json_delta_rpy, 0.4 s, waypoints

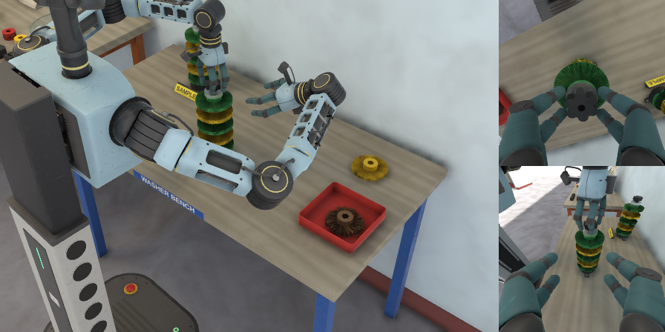R 469 -192 300, -14 87 -47, 99 16 0, 67, tips 19 -41 131, 19 42 131, -19 42 131, -19 -42 131. L 468 2 261, 0 0 -100, 33 94 0, 44, tips 19 30 131, 19 -30 131, -19 -30 131, -19 30 131. Base. Camera -528 -1114 1244, 54 53 -66, 69 -72 0

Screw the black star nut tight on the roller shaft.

{"right": {"position": {"x": 0.3, "y": -0.2, "z": 0.8}, "rotation": {"roll": -0.1, "pitch": 0.1, "yaw": 0.1}, "thumb": {"thumb_x": 0.0, "thumb_y": -0.2, "thumb_z": 0.0}, "index": {"index_x": 0.0, "index_y": 0.3, "index_z": 0.0}, "middle": {"middle_x": 0.0, "middle_y": 0.5, "middle_z": 0.0}, "ring": {"ring_x": 0.0, "ring_y": 0.3, "ring_z": 0.0}}, "left": {"position": {"x": -0.1, "y": -0.3, "z": 0.6}, "rotation": {"roll": -0.2, "pitch": -0.1, "yaw": 63.2}, "thumb": {"thumb_x": -0.2, "thumb_y": 0.3, "thumb_z": 0.1}, "index": {"index_x": 0.0, "index_y": -0.5, "index_z": 0.0}, "middle": {"middle_x": 0.0, "middle_y": 0.1, "middle_z": 0.1}, "ring": {"ring_x": 0.0, "ring_y": 0.8, "ring_z": 0.3}}, "base": {"forward": 0.0, "left": 0.2, "turn_left": 0.0}}
